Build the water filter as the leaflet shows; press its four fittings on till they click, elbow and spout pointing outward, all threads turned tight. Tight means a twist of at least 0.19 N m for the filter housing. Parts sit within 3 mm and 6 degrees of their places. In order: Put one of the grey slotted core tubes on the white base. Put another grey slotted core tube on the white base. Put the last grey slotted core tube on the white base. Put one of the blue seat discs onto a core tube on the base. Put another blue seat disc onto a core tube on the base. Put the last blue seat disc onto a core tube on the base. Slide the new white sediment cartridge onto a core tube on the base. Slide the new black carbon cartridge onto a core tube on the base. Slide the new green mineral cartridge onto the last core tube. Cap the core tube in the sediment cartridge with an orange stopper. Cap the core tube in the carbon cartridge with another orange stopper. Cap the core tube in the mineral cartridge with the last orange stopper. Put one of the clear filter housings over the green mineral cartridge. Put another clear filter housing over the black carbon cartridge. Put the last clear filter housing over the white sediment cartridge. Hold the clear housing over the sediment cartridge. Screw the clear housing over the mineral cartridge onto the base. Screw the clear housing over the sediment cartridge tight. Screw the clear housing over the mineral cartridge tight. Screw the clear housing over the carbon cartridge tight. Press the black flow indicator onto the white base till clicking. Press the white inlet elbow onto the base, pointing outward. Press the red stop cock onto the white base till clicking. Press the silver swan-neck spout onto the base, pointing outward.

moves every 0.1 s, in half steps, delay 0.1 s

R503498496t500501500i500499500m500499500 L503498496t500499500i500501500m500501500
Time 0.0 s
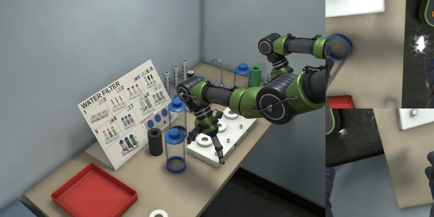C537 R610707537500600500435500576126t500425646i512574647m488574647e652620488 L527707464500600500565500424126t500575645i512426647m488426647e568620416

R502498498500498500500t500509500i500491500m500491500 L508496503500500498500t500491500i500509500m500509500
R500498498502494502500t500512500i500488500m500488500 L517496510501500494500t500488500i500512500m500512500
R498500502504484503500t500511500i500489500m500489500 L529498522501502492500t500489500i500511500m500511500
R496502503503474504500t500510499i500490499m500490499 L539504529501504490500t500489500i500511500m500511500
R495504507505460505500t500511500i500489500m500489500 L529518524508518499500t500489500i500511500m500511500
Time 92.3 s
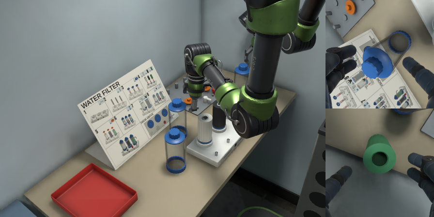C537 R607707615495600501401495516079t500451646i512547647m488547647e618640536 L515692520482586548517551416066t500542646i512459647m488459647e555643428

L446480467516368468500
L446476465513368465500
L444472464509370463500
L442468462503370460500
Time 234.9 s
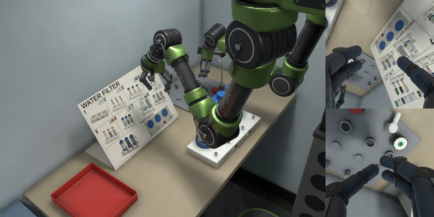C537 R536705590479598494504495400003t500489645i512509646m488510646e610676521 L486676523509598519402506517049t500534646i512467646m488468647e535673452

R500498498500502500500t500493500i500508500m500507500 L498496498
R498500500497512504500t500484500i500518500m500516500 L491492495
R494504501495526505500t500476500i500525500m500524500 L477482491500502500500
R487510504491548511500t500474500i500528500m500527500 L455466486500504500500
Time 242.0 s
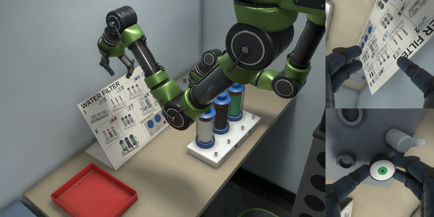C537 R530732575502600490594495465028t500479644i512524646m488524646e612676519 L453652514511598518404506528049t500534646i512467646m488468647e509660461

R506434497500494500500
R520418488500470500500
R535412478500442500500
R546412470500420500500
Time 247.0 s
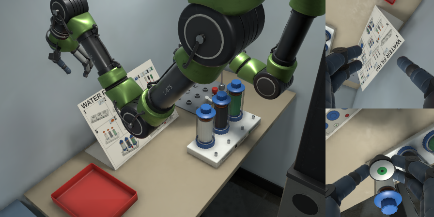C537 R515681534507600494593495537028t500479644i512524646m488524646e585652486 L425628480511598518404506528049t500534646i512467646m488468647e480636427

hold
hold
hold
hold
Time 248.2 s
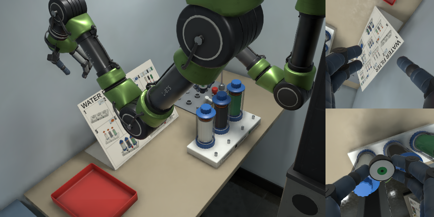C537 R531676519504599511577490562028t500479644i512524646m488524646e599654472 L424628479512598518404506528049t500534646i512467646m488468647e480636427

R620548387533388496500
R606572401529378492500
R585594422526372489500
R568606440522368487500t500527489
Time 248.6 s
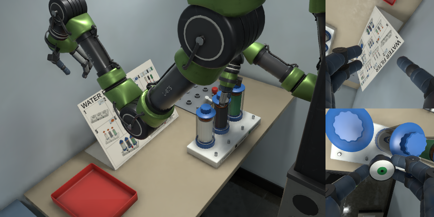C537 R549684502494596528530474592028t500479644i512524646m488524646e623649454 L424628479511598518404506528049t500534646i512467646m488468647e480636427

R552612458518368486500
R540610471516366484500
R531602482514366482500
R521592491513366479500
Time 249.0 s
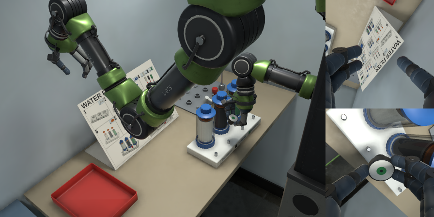C537 R557701496480593529461465585028t500478645i512523646m488523646e636643451 L424628479511598518404506528049t500534646i512467646m488468647e480636427

R516578498511368477500
R510564503509368475500
R505548509508368473500
R498534512506368472500
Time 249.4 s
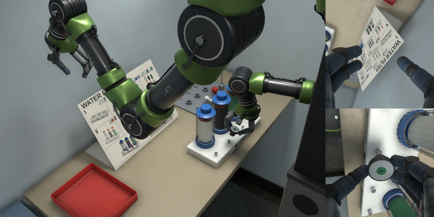C537 R559713496473595518412468536028t500478645i512523646m488523646e636644455 L424628479511598518404506528049t500534646i512467646m488468647e480636427

R492524515506372472500
R486518518506380472500
R484514516507394475500
R482512516507412481500
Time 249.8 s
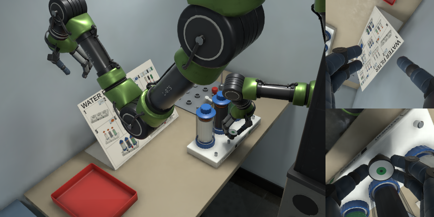C537 R557718498480598504406482470028t500478645i512523646m488523646e633646460 L424628479511598518404506528049t500534646i512467646m488468647e480636427

R487510510506434485500
R489506507503456490500
R494502503503474494500
hold
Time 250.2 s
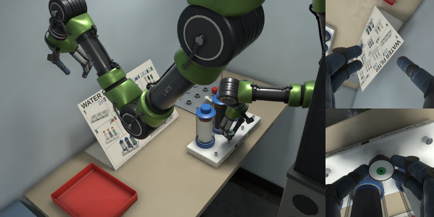C537 R555719500487599501422490439028t500478645i512523646m488523646e630648464 L424628479511598518404506528049t500534646i512467646m488468647e480636427

R500500500
hold
hold
hold
R500506498504500497500
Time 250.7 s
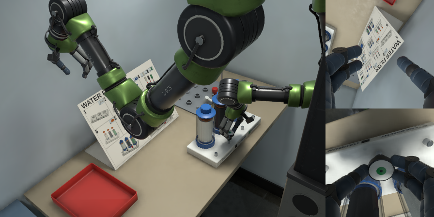C537 R555719500488599501424491436028t500478645i512523646m488523646e630648464 L424628479511598518404506528049t500534646i512467646m488468647e480636427

R499514496507500495500
R499520496507500495500
R499524496
R500524498
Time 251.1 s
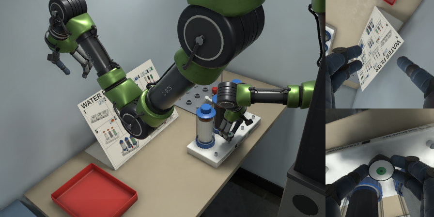C537 R555722500490599503424495436028t500478645i512523646m488523646e629648466 L424628479511598518404506528049t500534646i512467646m488468647e480636427

R500522498
R502516498
R502508498
hold
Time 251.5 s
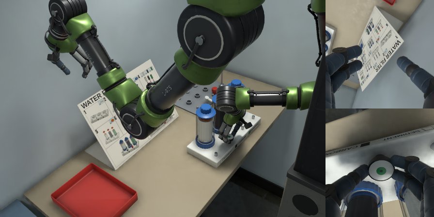C537 R555725500490599504424495436028t500478645i512523646m488523646e628649466 L424628479511598518404506528049t500534646i512467646m488468647e480636427

hold
R500506500
R500512500
R500518498
R502522498
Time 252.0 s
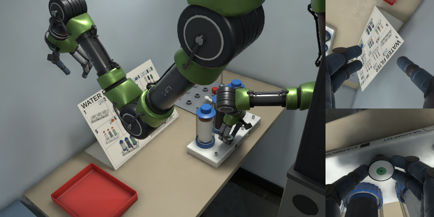C537 R555726500490599504424495436028t500478645i512523645m488523646e628649466 L424628479511598518404506528049t500534646i512467646m488468647e480636427

R502524498t500529487i500476491m500475490
R502526498t500531485i500477493m500477492
hold
hold
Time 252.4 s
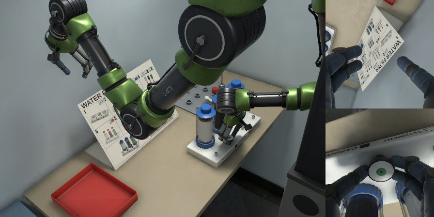C537 R555726500490599505424495436027t500478644i512523645m488523645e628649466 L424628479511598518404506528049t500534646i512467646m488468647e480636427

hold
R502514498
R502506498
R502500498
R502496498
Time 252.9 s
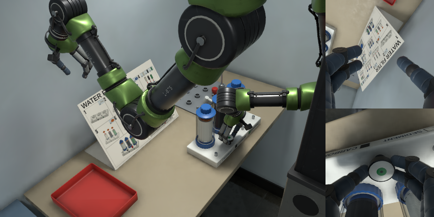C537 R555726500490599504424495436028t500478644i512523646m488523646e628649466 L424628479511598518404506528049t500534646i512467646m488468647e480636427

R500494498
R500492498
hold
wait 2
R500492498t500523490i500482494m500482494
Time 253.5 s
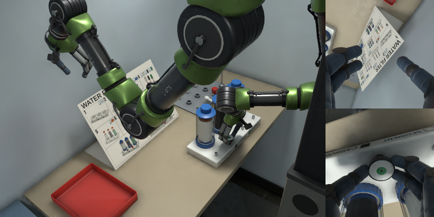C537 R555726500490599503424495436028t500478644i512523646m488523646e628649466 L424628479511598518404506528049t500534646i512467646m488468647e480636427

Rt500508497i500494498m500494498
R500490498t500499500i500501500m500501500
R500486498t500498500i500502500m500502500
R502478498t500498500i500503500m500503500
R504468499500502500500t500497500i500504500m500504500
R516446500503508506500t500492500i500507500m500507500
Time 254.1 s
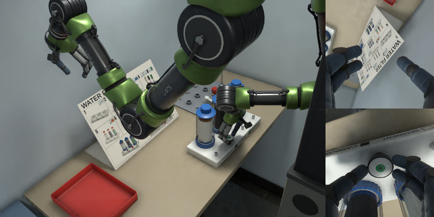C537 R554724500490599504424495436034t500474645i512525646m488525646e628648466 L424628479511598518404506528049t500534646i512467646m488468647e480636427

R528422506508518515500i500506500m500506500
R545392512512534528500
R558370522515548538500t500497501i500502500m500502500
R556356538516562548500
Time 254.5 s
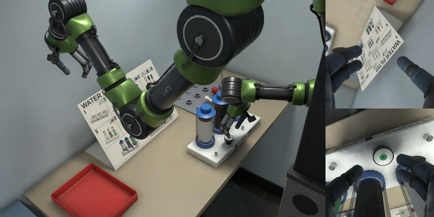C537 R557714501484598508419492442047t500467645i512532647m488532646e635646464 L424628479511598518404506528049t500534646i512467646m488468647e480636427

R546352552515574554500
R521366573513582556500
R492386592509588554500
R459418614503588551500
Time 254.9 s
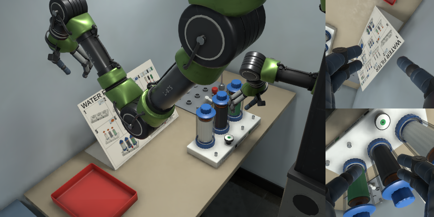C537 R564691508464590524408472472050t500466646i512533647m488532646e644638449 L425628479511598518404506528049t500534646i512467646m488468647e480636427

R435444629498590548500
R417474638494586548500
R411496642488584547500
R411520642482582546500
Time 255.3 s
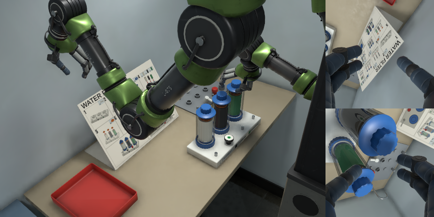C537 R555681527458579544416447515050t500466646i512533647m488532646e625646447 L424628479511598518404506528049t500534646i512467646m488468647e480636427

R415538640474580547500
R429562638460584547500
R446580632447586550500
R472600623435588550500
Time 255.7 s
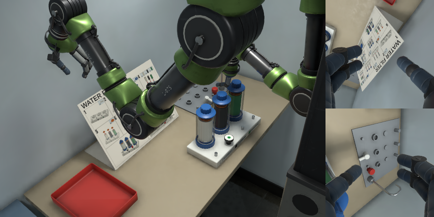C537 R542686549460575553447434554050t500466646i512533647m488532646e606653463 L424628479511598518404506528049t500534646i512467646m488468647e480636427

R494612610429590549500
R510620596429588547500
R520620581434584544500
R522610563446574539500
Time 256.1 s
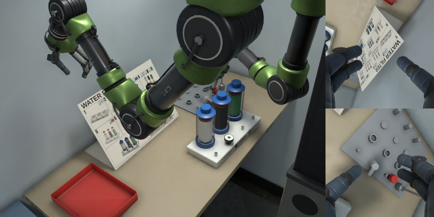C537 R538703568463583543498453588050t500466646i512533647m488532646e594654481 L424628479511598518404506528049t500534646i512467646m488468647e480636427

R520594547459562535500
R516572532474546527500
R510550519485530520500
R507528509492518511500
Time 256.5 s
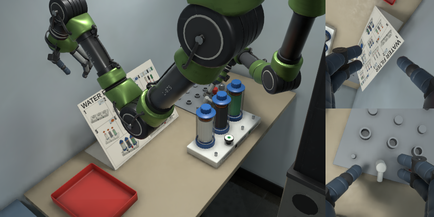C537 R541718577460585535537481591050t500466646i512533647m488532646e592652491 L424628479511598518404506528049t500534646i512467646m488468647e480636427

hold
hold
hold
R500500498
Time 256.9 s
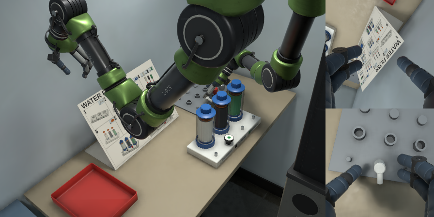C537 R542722578459584535545486588050t500466646i512533647m488532646e593652493 L424628479511598518404506528049t500534646i512467646m488468647e480636427

hold
R500502498t500505500i500496500m500496500
R498512502500498500500i500495500m500495500
R497526504t500506500i500495500
R497542506t500506500i500495500m500495500
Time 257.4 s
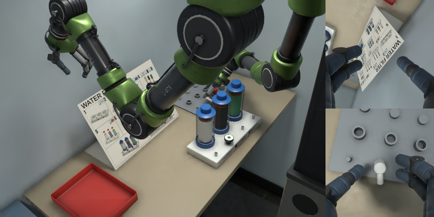C537 R541723578459584535545486588042t500470646i512529647m488529646e593652493 L424628479511598518404506528049t500534646i512467646m488468647e480636427

R499550504500498500500t500506500i500495500m500495500
R500546500t500506500i500495500m500495500
R500534500t500506500i500495500m500495500
R500520498t500506500i500495500m500495500
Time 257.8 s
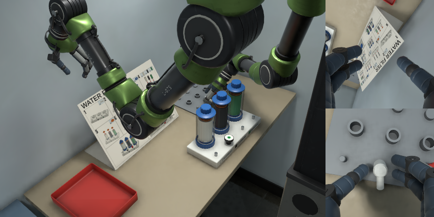C537 R541731579458584534544486589030t500477646i512524647m488524646e592651497 L424628479511598518404506528049t500534646i512467646m488468647e480636427

Rt500506500i500495500m500495500
Rt500506500i500495500m500495500
Rt500506500i500495500m500495500
Rt500506500i500495500m500495500
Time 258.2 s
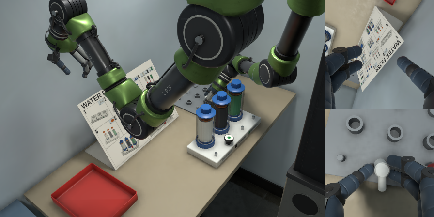C537 R541733579458584534544486589017t500484646i512518647m488518646e591651498 L424628479511598518404506528049t500534646i512467646m488468647e480636427

Rt500502499i500499500m500499500
Rt500512494i500491497m500492497
Rt500523487i500482492m500483492
Rt500530482i500476488m500476488
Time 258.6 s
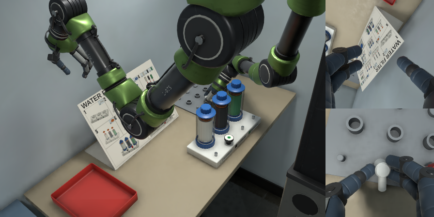C537 R541733579458584534544486589013t500487645i512516647m488517647e591651498 L424628479511598518404506528049t500534646i512467646m488468647e480636427

Rt500528484m500476489
Rt500527485
Rt500526485
hold
hold
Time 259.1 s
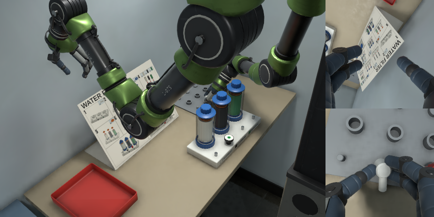C537 R541733579458584534544486589010t500488644i512515646m488516646e591651498 L424628479511598518404506528049t500534646i512467646m488468647e480636427

hold
hold
R500498498
R498498498
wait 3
R500484498
R500466498
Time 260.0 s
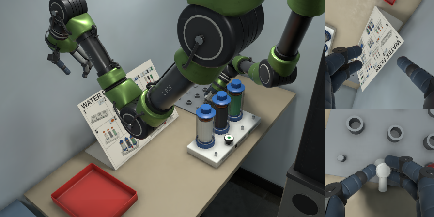C537 R541733579458584534544486589010t500488644i512515646m488516646e591651498 L424628479511598518404506528049t500534646i512467646m488468647e480636427

R500440498500498500500
R499418496504492503500
R496408487513470506500
R491406479523446509500
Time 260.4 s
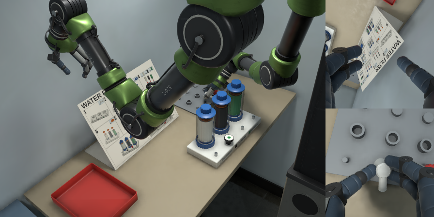C537 R540725579458584534543485589010t500488644i512515646m488516646e592651495 L424628479511598518404506528049t500534646i512467646m488468647e480636427

R484414468537420511500
R481422459547400508500
R478432451556388501500t500526486m500476488
R479440445561384494500
